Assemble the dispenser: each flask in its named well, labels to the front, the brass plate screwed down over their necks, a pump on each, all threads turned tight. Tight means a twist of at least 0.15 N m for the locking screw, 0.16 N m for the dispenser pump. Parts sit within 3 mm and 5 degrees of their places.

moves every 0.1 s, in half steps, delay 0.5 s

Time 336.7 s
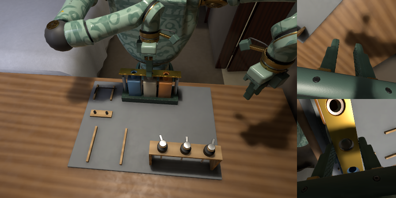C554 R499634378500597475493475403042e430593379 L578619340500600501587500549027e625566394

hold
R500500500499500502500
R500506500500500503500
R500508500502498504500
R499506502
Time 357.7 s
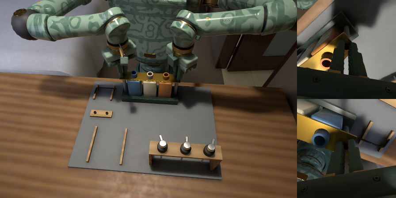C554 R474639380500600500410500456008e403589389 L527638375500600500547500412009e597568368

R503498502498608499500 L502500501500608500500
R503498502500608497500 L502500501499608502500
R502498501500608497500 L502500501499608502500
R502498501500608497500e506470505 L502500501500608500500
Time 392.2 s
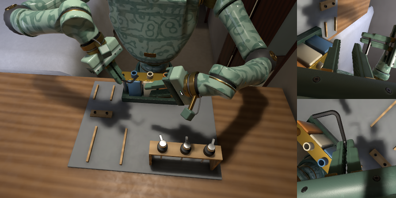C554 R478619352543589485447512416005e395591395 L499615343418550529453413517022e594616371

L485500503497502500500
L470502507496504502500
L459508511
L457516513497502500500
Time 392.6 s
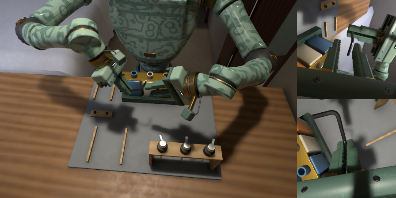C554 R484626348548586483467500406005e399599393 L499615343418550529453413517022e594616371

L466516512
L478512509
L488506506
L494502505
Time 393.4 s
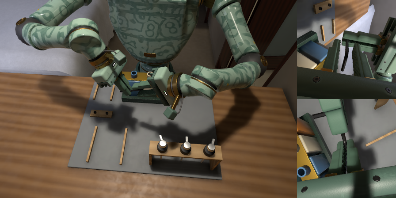C554 R483626348548586483466500406005e399599393 L488619345419550530454414521022e587619369

hold
hold
hold
hold
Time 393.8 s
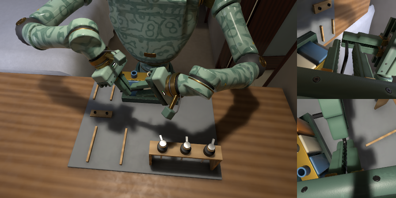C554 R484626348548586483466500406005e399599393 L487619346419550530454414520022e586619369

R500500503499500502520
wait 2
R500498500
R496490502
R486474505
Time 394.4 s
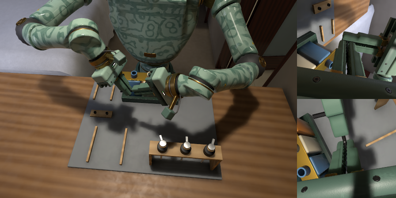C554 R484626348548586483466500406005e399599393 L487619346419550530454413520005e586620369

R462460506502500504500
R432452503507502510500
R403460491510504520500 L502498504506496495500
R383480481512506530500 L508498509517488485500
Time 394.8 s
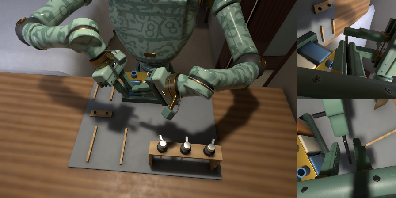C554 R484626348547586482466499406025e399599393 L487619346419550530454414520005e586619369

R374494474516506535500 L519496515532474474500
R370498473515506537500 L527494524549458459500
R372498472515506537500 L534494528561446451500
R378498475513506535500 L537494531563438448500
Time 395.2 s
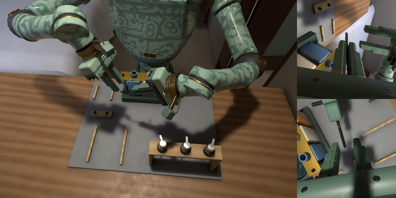C554 R473618348543589484465500406025e395593395 L488619346419550530454414520005e586619369

R397498479511506529500 L540494530561432446500
R425498485509504522500 L540492530559426447500
R456498491503502515500 L538492532556422450500e524416501
R482500497 L538492532549418452500
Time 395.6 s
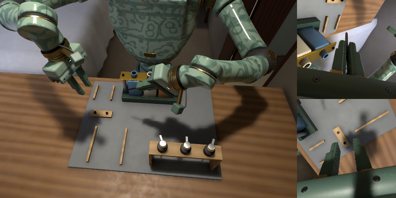C554 R447617343520598493462501408025e390583398 L492619349425561527434426484005e591613368

L540492530545416454500
L538490532543412455500
L540492530539410456500
L540492530533408457500
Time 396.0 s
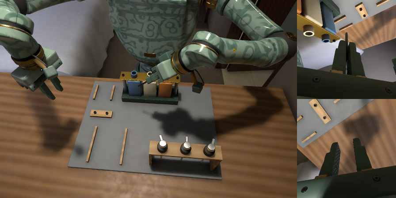C554 R428616339502600500459501409025e390578399 L500618355440577521439472426005e598597367

L540490530527404458500
L538490532522402461500
L538490532516400462500
L541490532512400464500e485414529
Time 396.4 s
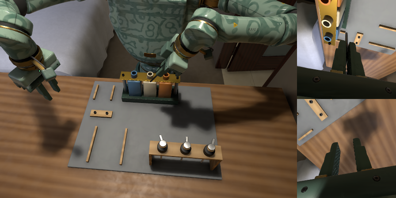C554 R427617339500600500459500409025e391578398 L508616362457589515494514401005e602580369

L540490530507400468500
L538494529500402470500
L530508523498424476500
L516528512497456488500
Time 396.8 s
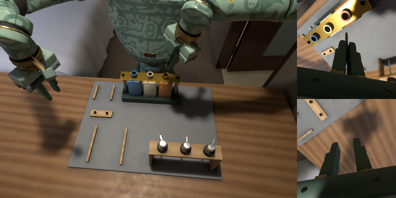C554 R427617339500600500459500409025e391578398 L517615368476597508563522426005e602564372

L506530505498482496500
L502516501
hold
hold
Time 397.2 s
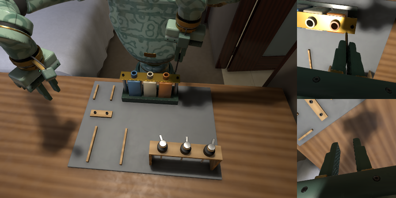C554 R427617339500600500459500409025e391578398 L525614374496600501599504487005e599547379

hold
L502502501500502500500
L502506501500504500500
L500508503500508500500
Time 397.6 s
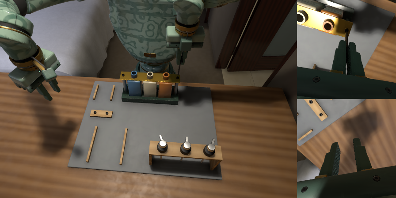C554 R427617339500600500459500409025e391578398 L527619375500600500600500500005e597545379

L499510502500508500500
L500510500500508500500
L502510501500508500500
L500508503500506500500
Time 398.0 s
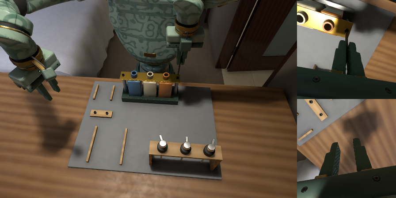C554 R427617339500600500459500409025e391578398 L527619375500600500600500500005e597545379

L499506502
L500506500
L500506500
L499498502
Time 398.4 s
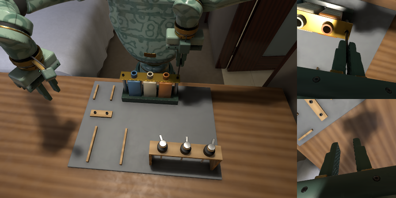C554 R427617339500600500459500409025e391578398 L527621375500600500600500493005e596547378

hold
hold
hold
L502500501
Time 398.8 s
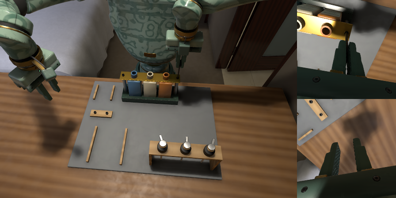C554 R427617339500600500459500409025e391578398 L527623375500600500600500491005e596548377

hold
hold
L499500502500502500500
L500502500
L502502501500502500500
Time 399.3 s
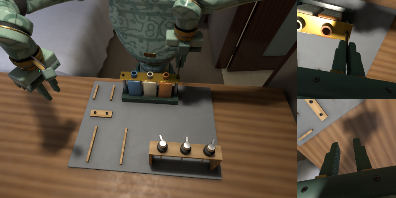C554 R427617339500600500459500409025e391578398 L527623375500600500600500492005e596547377

L502502501502502501500
L500500503500504500500
L502502501500506500500
L500502500500508500500
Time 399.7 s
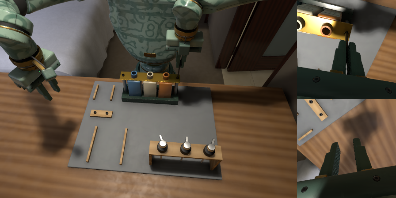C554 R427617339500600500459500409025e391578398 L527623375500600500600500491005e596548377

L502502501500512500500
L500504500500516500500
L502502501500518500500
L502502501500520500500
